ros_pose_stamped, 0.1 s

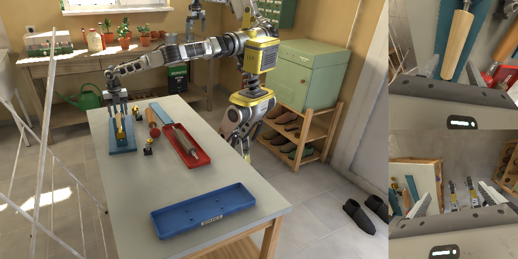R 437 31 412, 0 0 -100, 0 -100 0, 110. L 227 725 123, 0 0 -100, -37 -93 0, 64. Base. Camera -908 1183 720, 66 -56 -51, -65 -76 0
right_pose: {position: {x: 0.4365, y: 0.0314, z: 0.4121}, orientation: {x: -1.000, y: 0.000, z: -0.001, w: 0.000}}
right_gripper: {position: 0.1100}
left_pose: {position: {x: 0.2272, y: 0.7246, z: 0.1232}, orientation: {x: 0.982, y: -0.189, z: -0.001, w: 0.000}}
left_gripper: {position: 0.0639}
base: {forward: 0.0000, left: 0.0000, turn_left: 0.000}

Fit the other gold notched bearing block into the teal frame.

right_pose: {position: {x: 0.4363, y: 0.0312, z: 0.4122}, orientation: {x: -1.000, y: 0.001, z: -0.001, w: 0.000}}
left_pose: {position: {x: 0.2284, y: 0.7239, z: 0.1152}, orientation: {x: 0.978, y: -0.210, z: -0.001, w: 0.000}}
base: {forward: -0.0001, left: 0.0000, turn_left: 0.000}
